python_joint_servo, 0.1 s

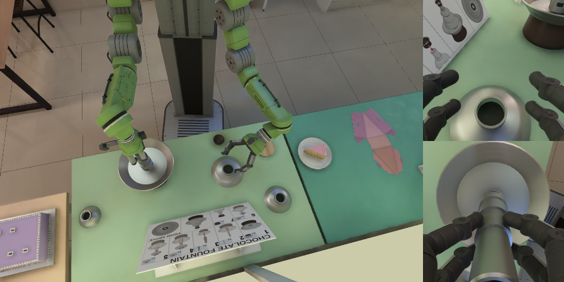R joints -6 -9 80 36 128 137 -67, 525 -147 1009, 0 0 -100, -93 -37 0, 19, tips 19 -18 147, 18 18 146, -18 16 147, -18 -17 147. L joints 32 -10 31 65 93 -104 29, 512 208 895, 48 -72 -50, -83 -55 0, 75, tips 19 46 147, 18 -45 147, -18 -46 147, -18 46 147. Torso joints 805. Base. Camera 829 100 1820, -40 2 -92, -1 100 3
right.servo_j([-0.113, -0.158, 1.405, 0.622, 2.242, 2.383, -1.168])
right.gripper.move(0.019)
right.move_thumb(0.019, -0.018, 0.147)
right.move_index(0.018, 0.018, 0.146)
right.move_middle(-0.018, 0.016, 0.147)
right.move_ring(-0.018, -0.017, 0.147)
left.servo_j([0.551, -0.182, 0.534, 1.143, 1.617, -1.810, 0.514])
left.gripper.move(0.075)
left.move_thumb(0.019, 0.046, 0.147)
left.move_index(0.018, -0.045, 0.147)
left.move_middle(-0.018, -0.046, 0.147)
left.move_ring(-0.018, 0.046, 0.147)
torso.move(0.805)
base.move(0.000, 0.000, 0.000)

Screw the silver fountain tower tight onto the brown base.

right.servo_j([-0.111, -0.132, 1.314, 0.721, 2.192, 2.454, -0.707])
right.gripper.move(0.004)
right.move_thumb(0.018, -0.011, 0.144)
right.move_index(0.018, 0.009, 0.143)
right.move_middle(-0.018, 0.006, 0.143)
right.move_ring(-0.018, -0.008, 0.143)
left.servo_j([0.551, -0.184, 0.540, 1.133, 1.615, -1.806, 0.507])
left.move_index(0.018, -0.046, 0.147)
torso.move(0.807)
